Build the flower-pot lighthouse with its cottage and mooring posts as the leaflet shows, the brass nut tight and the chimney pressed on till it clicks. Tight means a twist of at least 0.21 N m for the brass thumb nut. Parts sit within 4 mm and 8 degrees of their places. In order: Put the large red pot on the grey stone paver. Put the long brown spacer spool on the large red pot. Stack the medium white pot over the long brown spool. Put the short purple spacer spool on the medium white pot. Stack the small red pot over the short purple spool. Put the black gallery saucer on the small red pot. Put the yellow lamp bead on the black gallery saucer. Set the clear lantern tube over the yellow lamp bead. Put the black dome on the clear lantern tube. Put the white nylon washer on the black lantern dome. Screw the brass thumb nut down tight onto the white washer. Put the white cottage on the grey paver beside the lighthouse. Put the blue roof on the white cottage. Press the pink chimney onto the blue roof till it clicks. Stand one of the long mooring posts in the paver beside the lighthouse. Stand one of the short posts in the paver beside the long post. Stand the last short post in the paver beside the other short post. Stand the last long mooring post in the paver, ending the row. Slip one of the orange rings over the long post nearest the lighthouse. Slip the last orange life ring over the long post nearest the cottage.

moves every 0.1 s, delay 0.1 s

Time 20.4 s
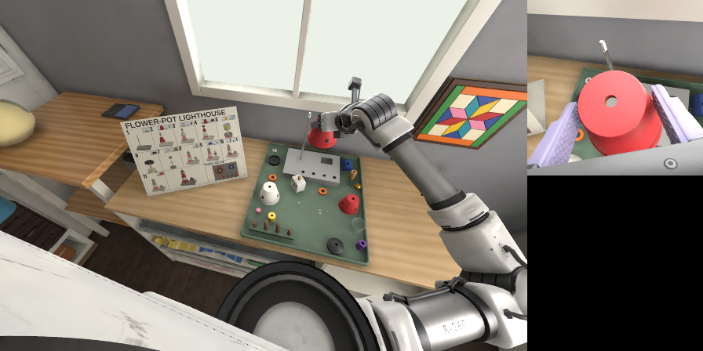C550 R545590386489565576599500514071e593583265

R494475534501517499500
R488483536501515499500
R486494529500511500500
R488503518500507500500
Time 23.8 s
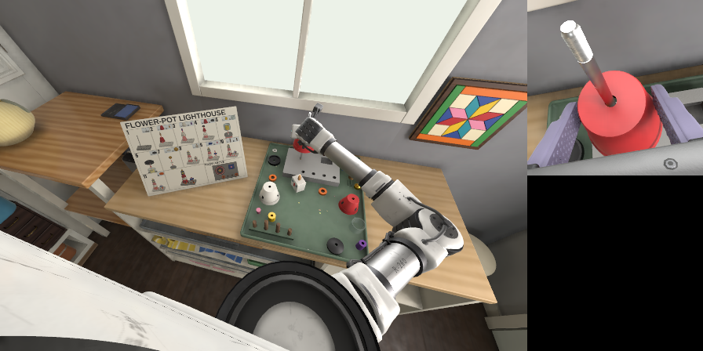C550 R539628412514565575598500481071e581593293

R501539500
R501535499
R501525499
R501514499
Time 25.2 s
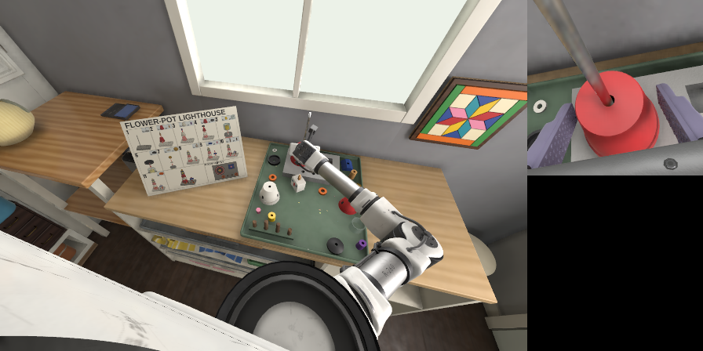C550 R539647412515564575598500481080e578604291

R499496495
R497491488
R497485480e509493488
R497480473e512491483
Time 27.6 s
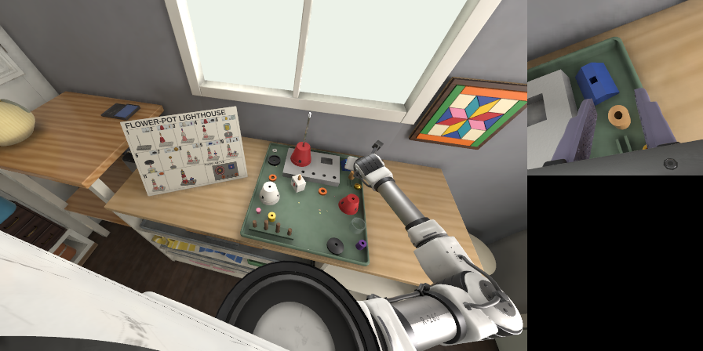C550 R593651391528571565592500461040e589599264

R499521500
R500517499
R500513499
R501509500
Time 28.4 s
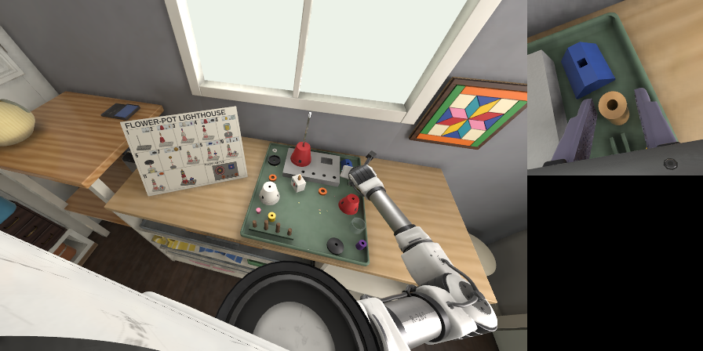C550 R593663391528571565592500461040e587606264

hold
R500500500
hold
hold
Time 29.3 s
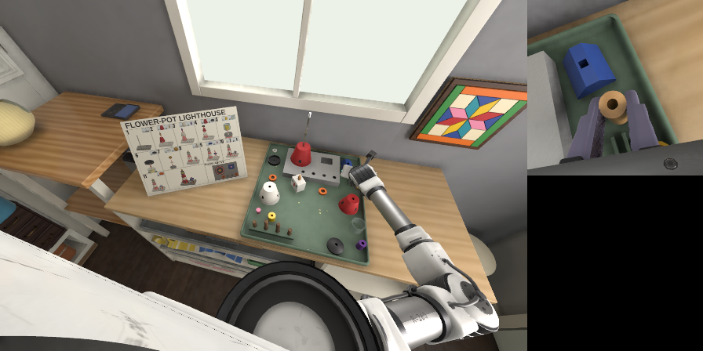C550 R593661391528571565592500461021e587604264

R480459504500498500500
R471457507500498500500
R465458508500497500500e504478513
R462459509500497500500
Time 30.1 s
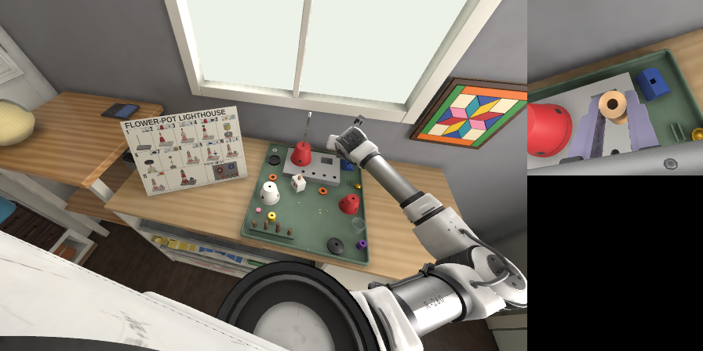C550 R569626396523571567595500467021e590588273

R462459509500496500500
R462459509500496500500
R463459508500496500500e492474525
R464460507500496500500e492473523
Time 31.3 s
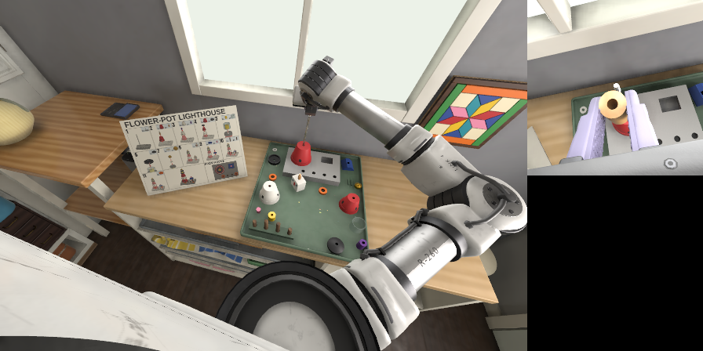C550 R536590403516571569598499478021e583566294

R505504518
R506505522501500501500
R505505520501500501500
R503506512
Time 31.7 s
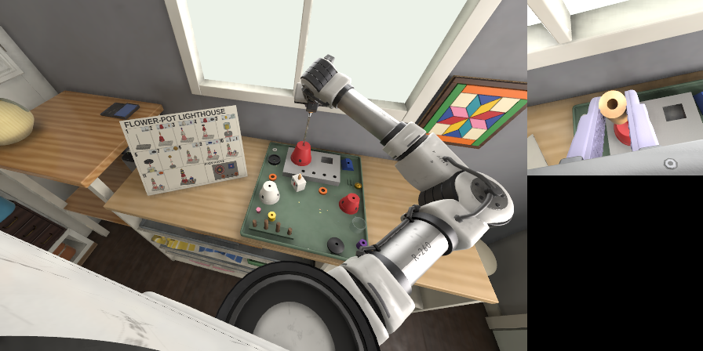C550 R538591410515571569598501478021e582567297

R501507504
R500508501
R500510500
R500515500
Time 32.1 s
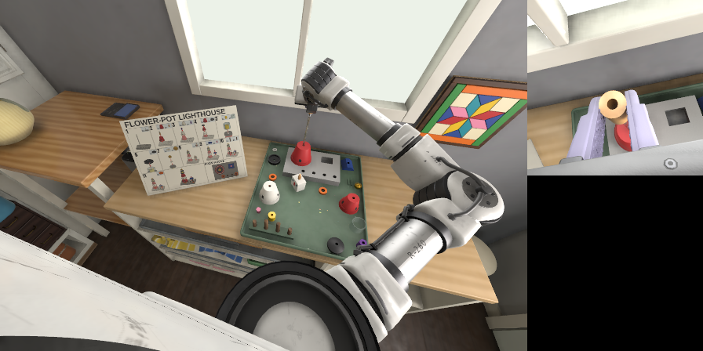C550 R539595412515571569598501478021e581569299

R500520500
R500523500
R501525500
R501533500
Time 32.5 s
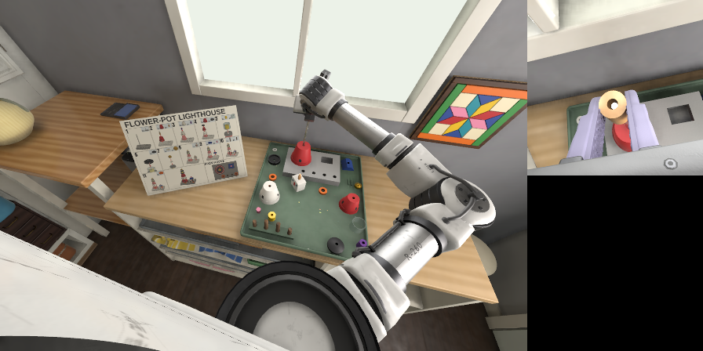C550 R539603412515571569598501478021e581573298

R500540500
R500544500
R501544500
R501541500
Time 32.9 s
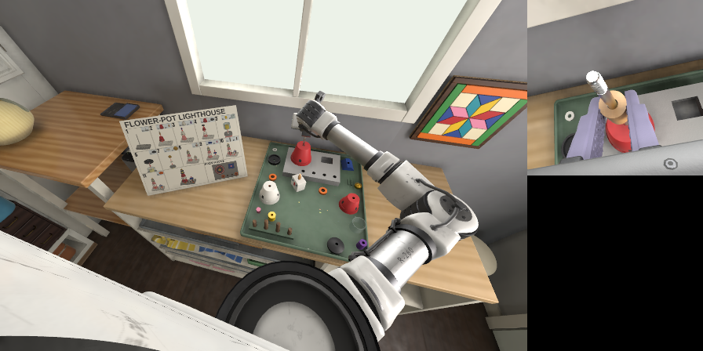C550 R539620412515571569598501478021e581582297

R501536500
R501526500
R501516500
R501507499
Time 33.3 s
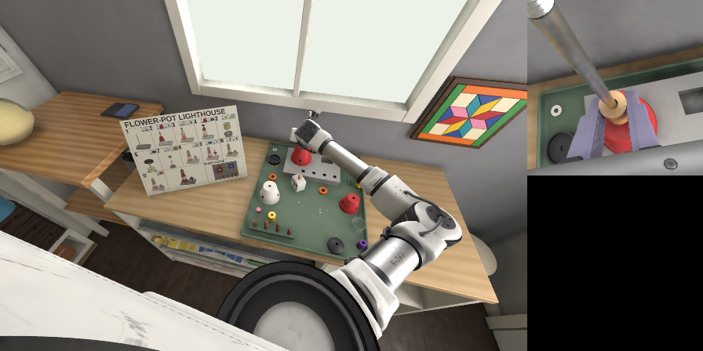C550 R539634412515571569598501478021e580591296

hold
R500501500
hold
R500501500500500500512
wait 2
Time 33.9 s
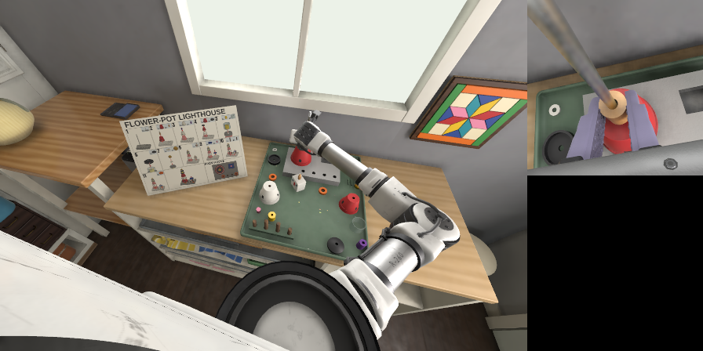C550 R539635412515570570598502478022e580592296

hold
R500498498
R498494490e504492495
R495490481500501500500e506492491
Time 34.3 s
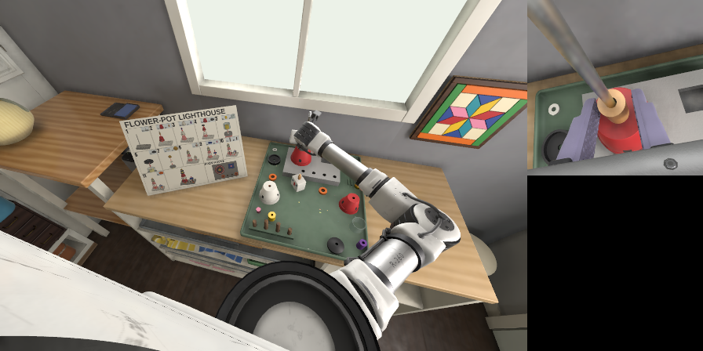C550 R539635411515571569598502478033e580592295

R487491472500505500500
R480496466499510500540
R473503463499515499540
R468508463500518499540
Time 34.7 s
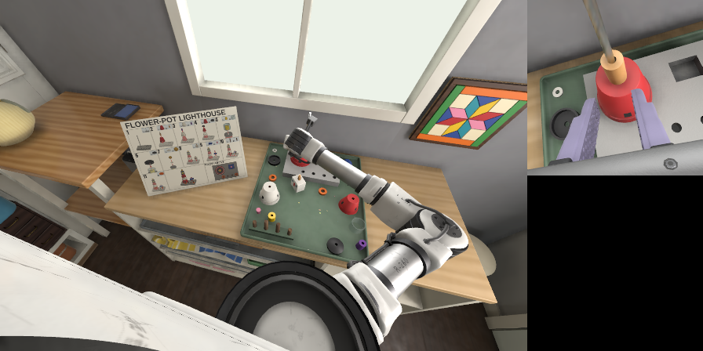C550 R533633399522571567595501468033e581592292

R464510462500519499540e485505524
R464511461500518499540e483488532
R468509464500518499533e480480536
R471508467500519500500e475483537
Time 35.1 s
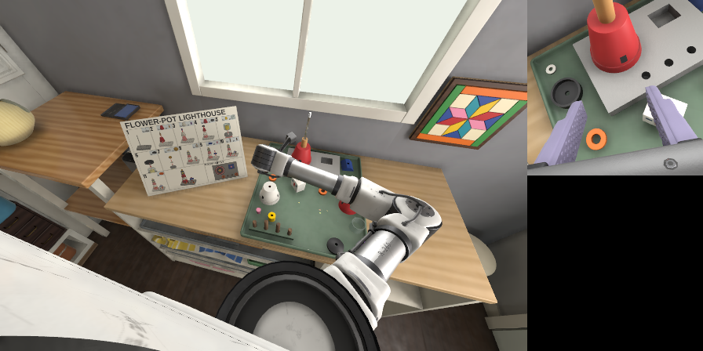C550 R518637382539570559583500445068e575593301

R473508469500520500500e471487537
R473508470500518500500e469490534
R478506475500514500500e472492527
R484504482499510500500e479494519
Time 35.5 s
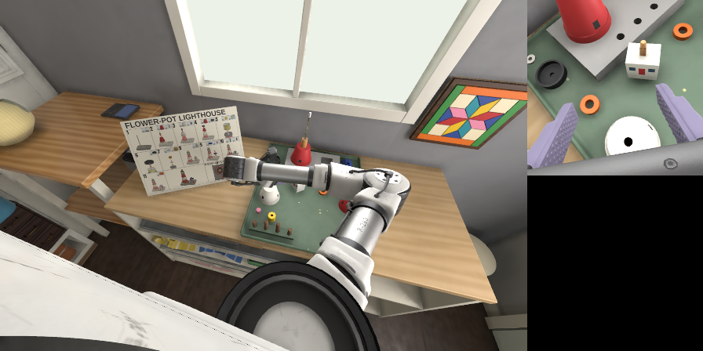C550 R507640369553570547566501425079e564588316

R492502491499506500500e489497510
hold
hold
hold
R498511499e497497503
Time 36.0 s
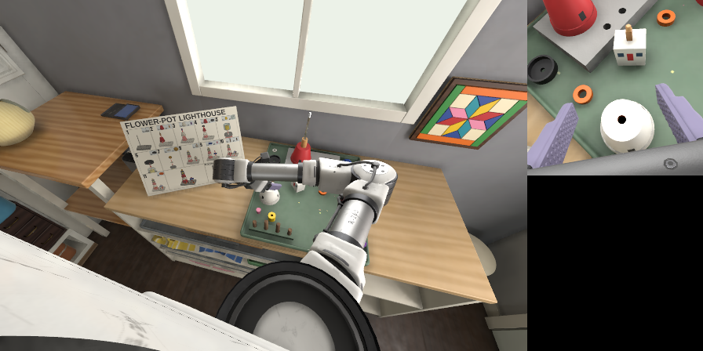C550 R505641365557571543560500420079e559586321

R498522498e494493506
R499527498e493491507
R499526499e493492507
R500520500e493493506
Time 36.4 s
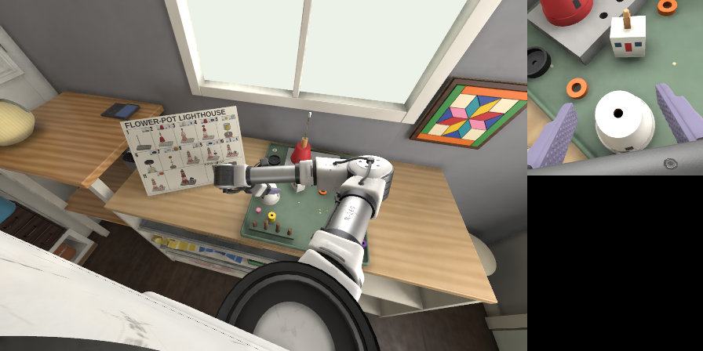C550 R504648364557570542560500420079e557584323

R500514500e496495504
R500507500
R500502500
hold
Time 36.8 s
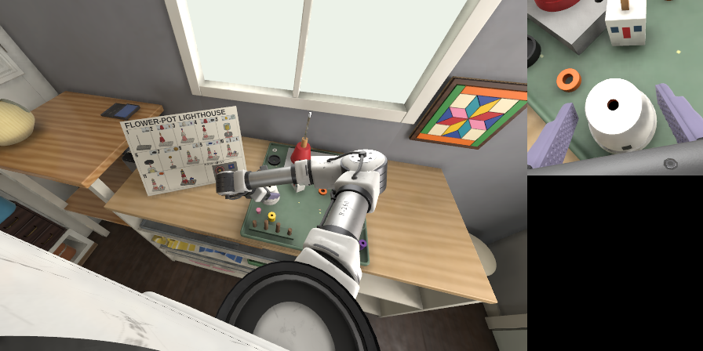C550 R504655364557570542560500420079e554582325

R500500500500500500460
R500500500500500500460
R500500500500500500460
R500500500500500500460
R500500500500500500460
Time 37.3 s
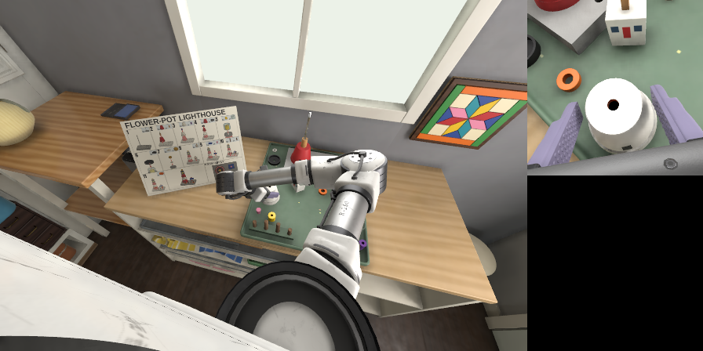C550 R504655364557571542560500420062e554582325

R500500500500500500490
R500498500500500500490
R500488500500500500490e500484502
R500476500e499467504
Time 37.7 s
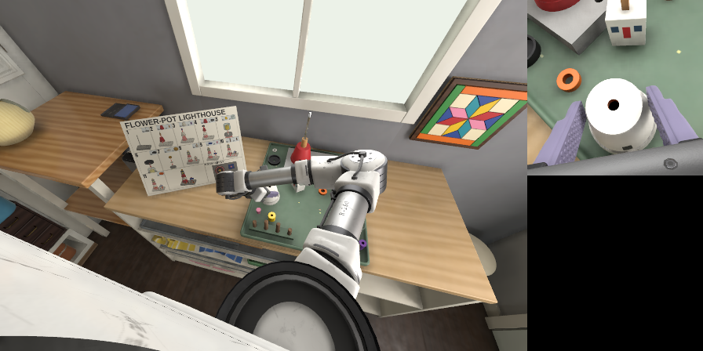C550 R504655364557571542560500420061e554581325

R499464500
R500457501500499500500e494439501
R503453505500497500500e495433496
R506451510500495500500
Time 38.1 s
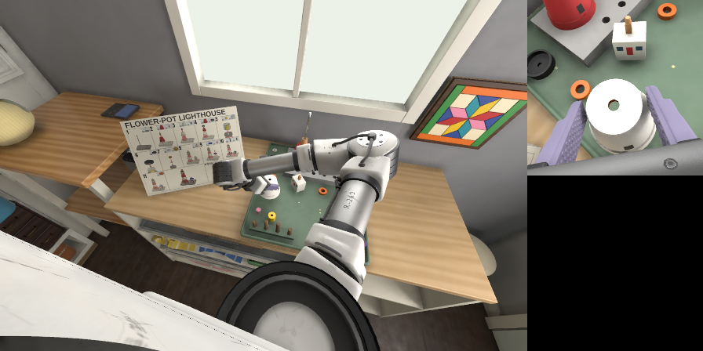C550 R504641365556571543561500421060e553564326

R511452516500493500500
R515451521500490500500e522472474
R516450523500488500500e523477471
R516451524500488500500e522478470
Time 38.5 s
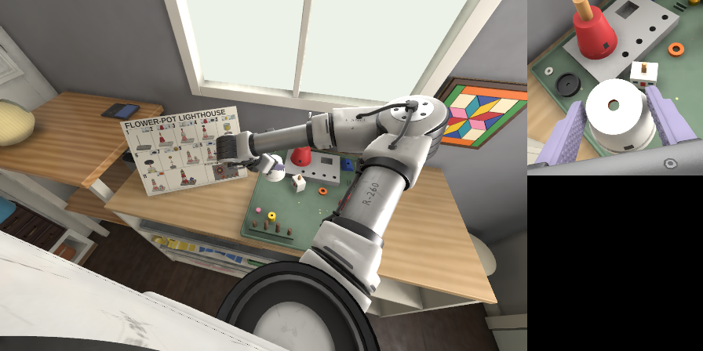C550 R508620371551571549569500428060e559546318

R516452524500488499500e523492473
R517452525500488499500e523500475
R520455527500487500500e523509477
R523458528500486500500e521507477
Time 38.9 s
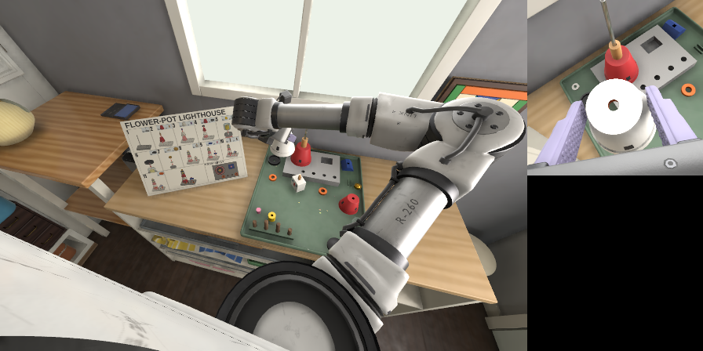C550 R515599382542571557581499441060e569541306

R528465531501485500500
R532473534501485500500
R535485535500486500500
R535496533500487500500
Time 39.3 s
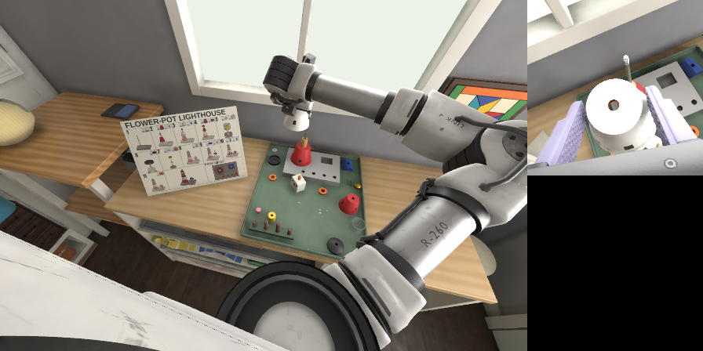C550 R526584395528571564592500460060e577544297

R528504526501490500500
R519507517501494499500
R509505508500497499500
R503502502
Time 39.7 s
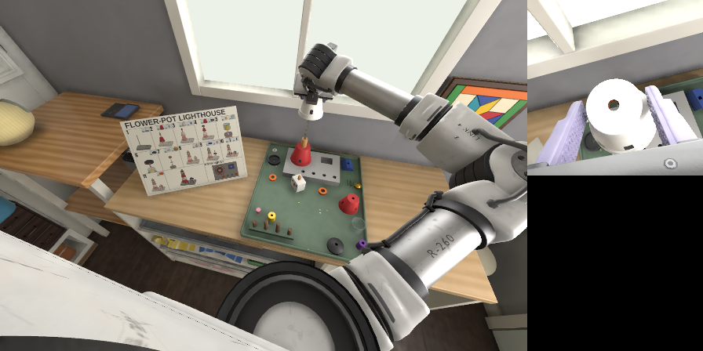C550 R538584407518571568597500474060e580549294

hold
hold
R500508502500501500500
R499517504500502500500
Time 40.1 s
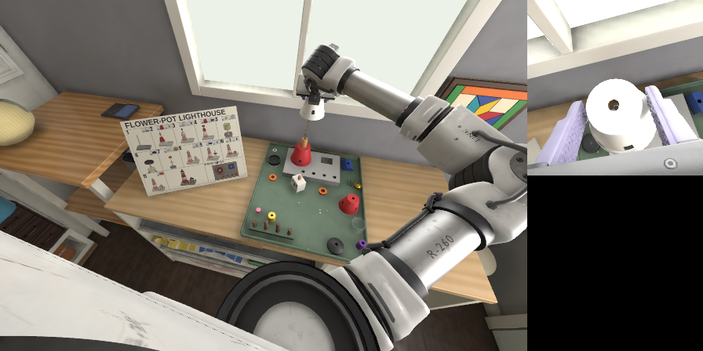C550 R539584407518571568597500475060e581550294

R499526507500503500500
R500529508500504500500
R500525506500503500500
R499517504500502500500
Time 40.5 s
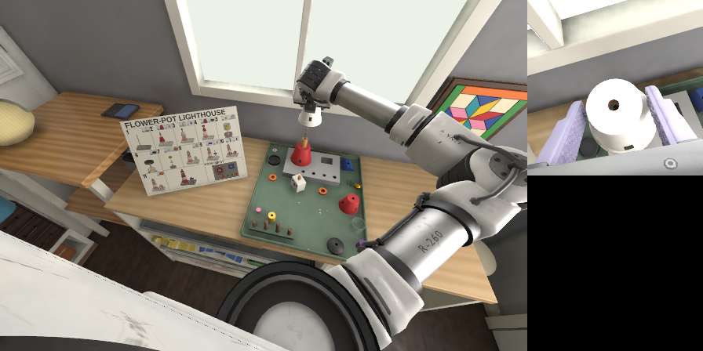C550 R539594410521571567596500471060e580554297

R499508502
R500503500
hold
hold
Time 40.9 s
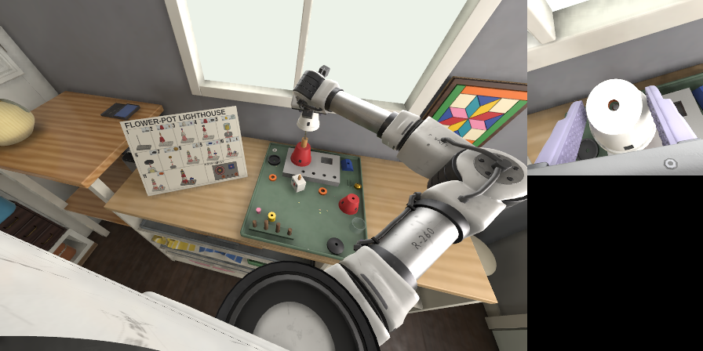C550 R539599411522571567595500469060e579556299

R500503502
R500507504
R500508503
R500508501
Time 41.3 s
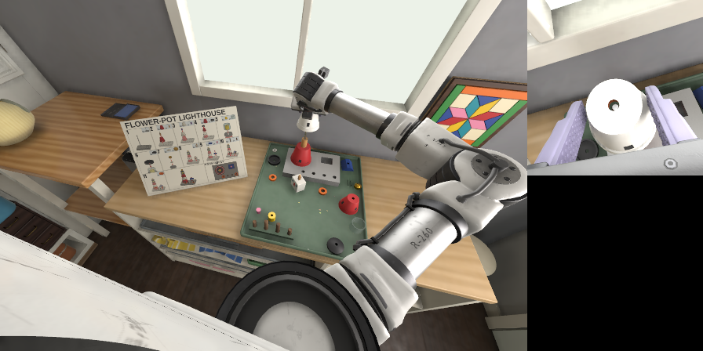C550 R539601412522571567595500469060e579557299

R500509500
R500512500
R500516500
R500520500
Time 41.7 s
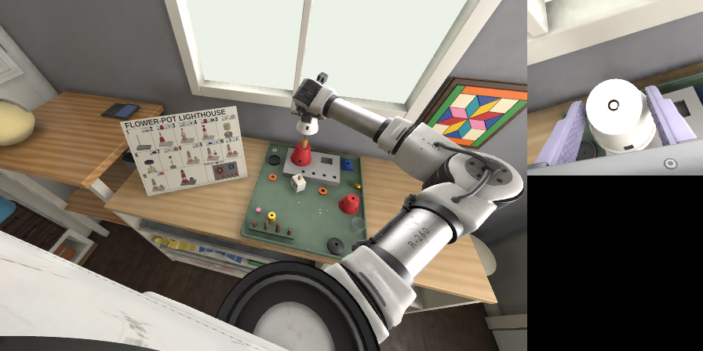C550 R539605412522571567595500469060e579560300

R500522500
R500525500
R500532500
R501538500e501518500
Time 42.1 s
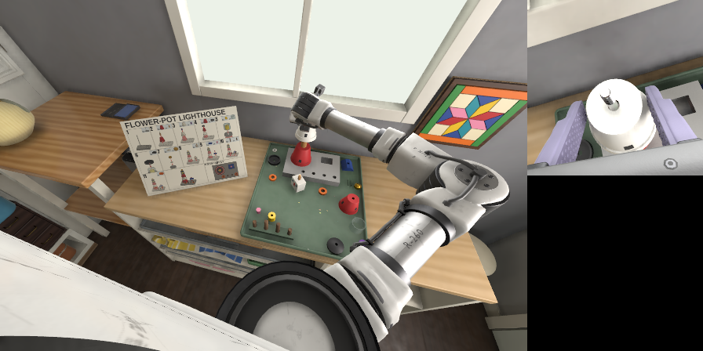C550 R539615412522571567595500469060e579565300

R500537500e500517502
R500531500
R500522499
R500513499
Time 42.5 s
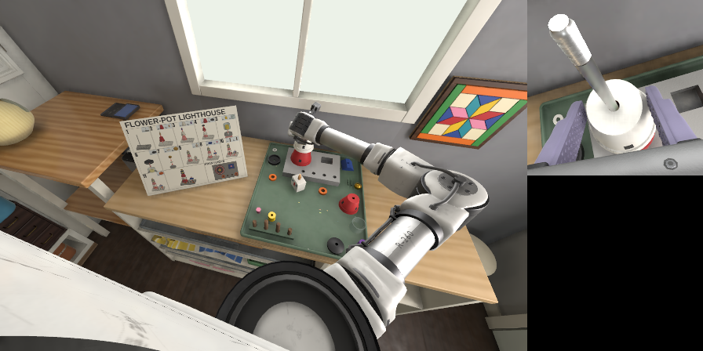C550 R539629412522571567595500469060e579572301

R500506499
R500502500
hold
R501502500500500500500
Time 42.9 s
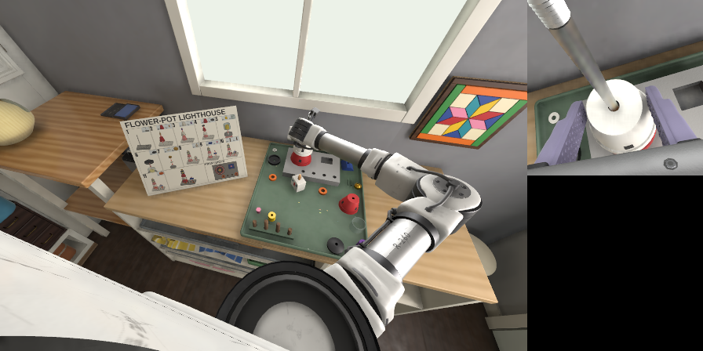C550 R539633412522571567595500469060e579575301

hold
hold
R500502500500500500512
hold
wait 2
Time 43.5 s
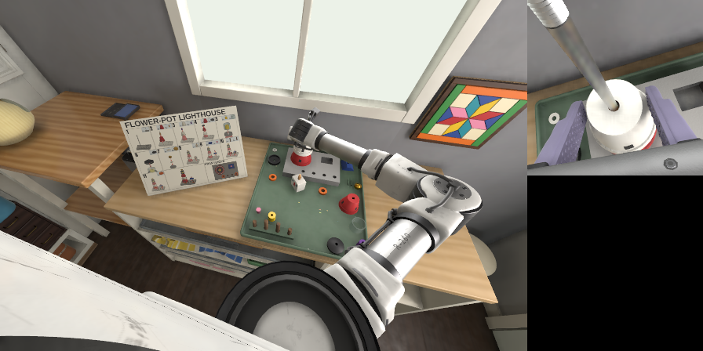C550 R539632412522570568595500469060e579575301

hold
hold
R499499498
R497496491
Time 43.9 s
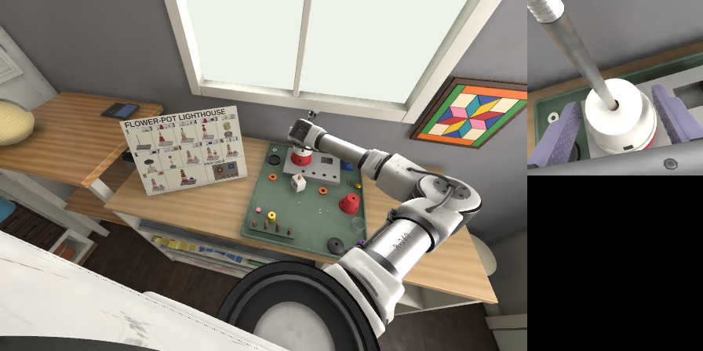C550 R539633412522570568595500469072e579575301

R494492481
R491488471
R488486464e510490483
R487486461e510488483
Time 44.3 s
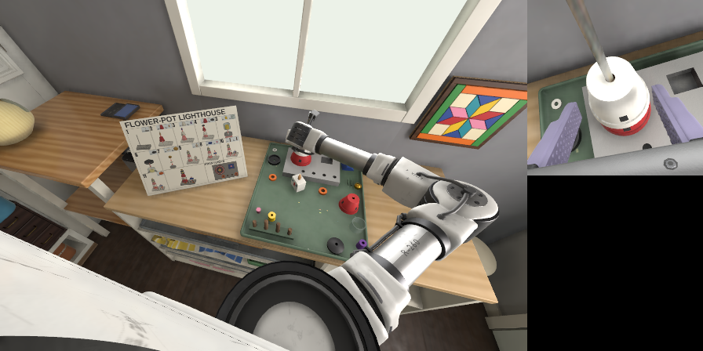C550 R536629402522570568595500469072e582574297

R489486460498500500500
R496488458494500502500
R504489456490500503468
R511491453486500504500
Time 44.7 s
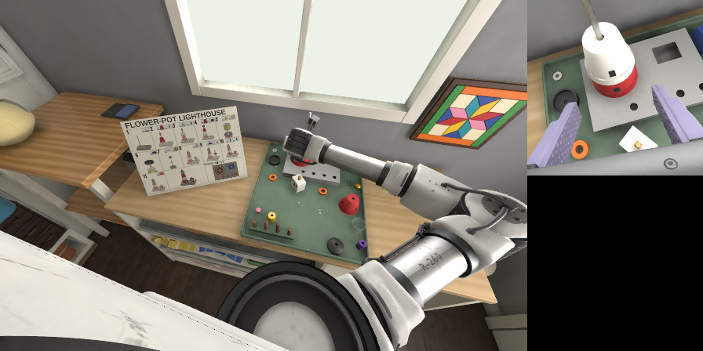C550 R533624385521574564595500469072e586569288

R516491452483499505500
R519491451481499506500
R520492450481499506500
R521495451481499506500
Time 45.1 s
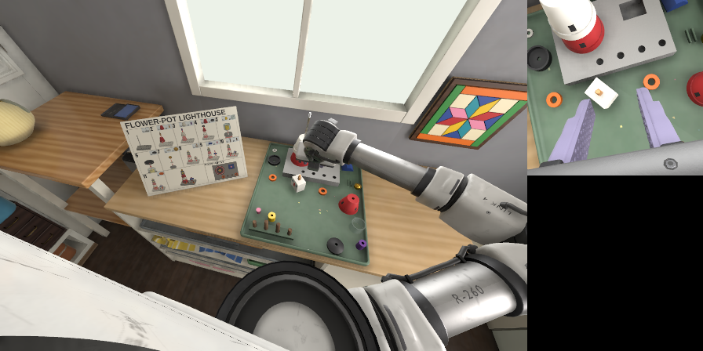C550 R540620364514588545596499471040e591561273

R522498452481499506500
R523503453481499506500
R525509454482499506500
R528515458491498504500
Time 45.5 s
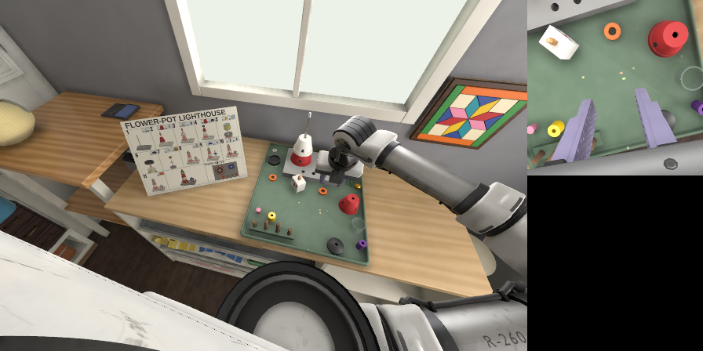C550 R550620344506598520596499472040e593557257

R530521462501498500500
R531526465508499498500
R531529469512499497500
R531533472513498496500
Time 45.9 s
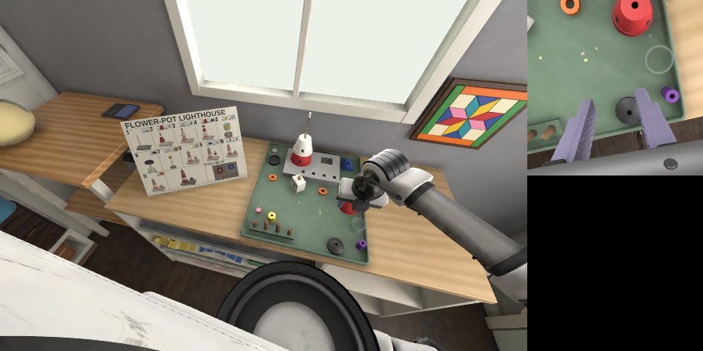C550 R563629329506597524597501475040e593563234

R530535475513498496500
R529535477512499497500
R527532479511499497500
R521526484509499497500
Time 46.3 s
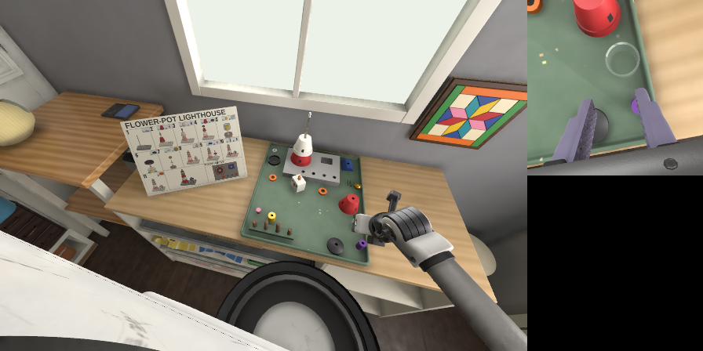C550 R575644318509590542597501477040e584576208

R513518489506499498500
R506509495
hold
R501500500
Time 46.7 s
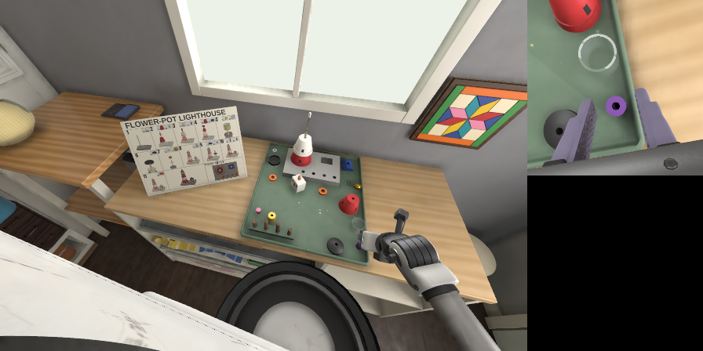C550 R580650315511587549598500478040e577582197

hold
R500501500
R498509501
R497517502
R498520502
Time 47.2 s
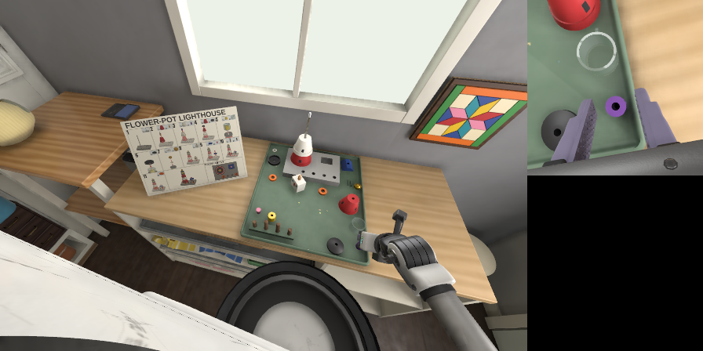C550 R580652315511587549598500478040e577583197

R499520500
R500516500
R501511500
R500506500
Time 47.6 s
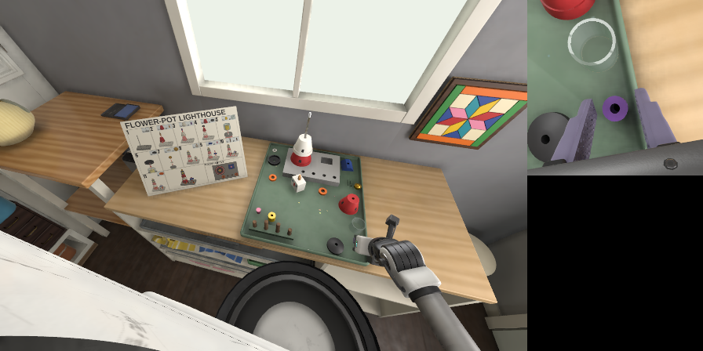C550 R580660315511587549598500478040e576589198

hold
hold
R500500500500500500460
hold
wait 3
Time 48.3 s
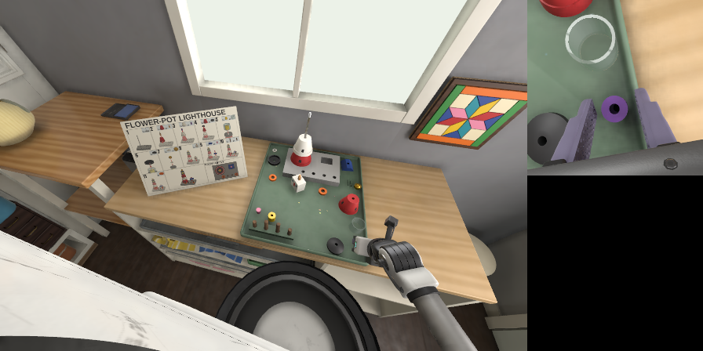C550 R580661315511587549598500478034e576590199

hold
R500498500
R499489501
R497479505
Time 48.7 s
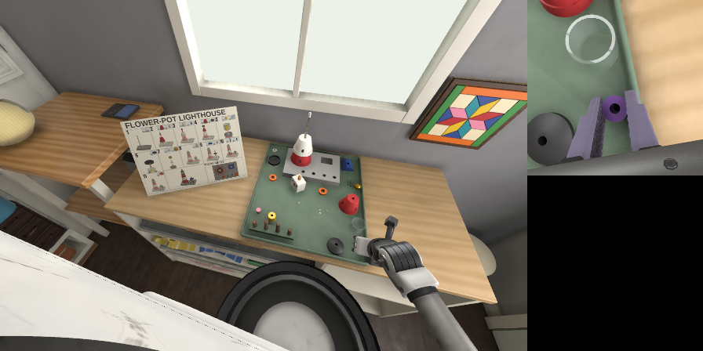C550 R580661315511587549598500478021e576589199

R492472518
R488468530
R484467537
R482466539
